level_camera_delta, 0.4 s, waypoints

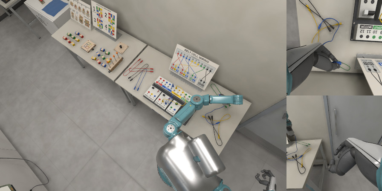R 618 1328 -37, -37 70 61, 85 0 52, 9, tips 17 30 106, 18 64 108, 6 44 74. L 490 1368 550, -14 50 85, -4 -86 50, 0, tips 15 -37 125, 16 -59 127, 6 -45 64. Base. Camera 2387, -12 91 39, 99 13 0

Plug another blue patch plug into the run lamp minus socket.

R500500500500500500501t500500500i500500499m500500500 L511472478484454473500t501490497i502512497m500500500 B500500500
